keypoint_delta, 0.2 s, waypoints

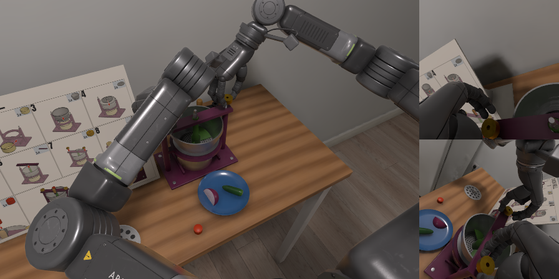R 56 463 556, -1 100 0, -82 -1 -57, 20, tips 15 28 124, 24 63 125, 7 63 125, -10 43 56, -22 42 51. L -103 479 475, 0 100 0, 79 0 -61, 36, tips 15 -21 124, 23 -72 125, 6 -72 125, -10 -40 66, -21 -39 59. Base. Camera 666, 2 75 67, 100 -2 0

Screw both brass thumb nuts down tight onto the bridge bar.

R500499500487501492511501509t501516495i498491497m499493498r500499501l501499501 L501499499495499503503499499t500500500i500500501m500500500r500500499l499500500 B500500500
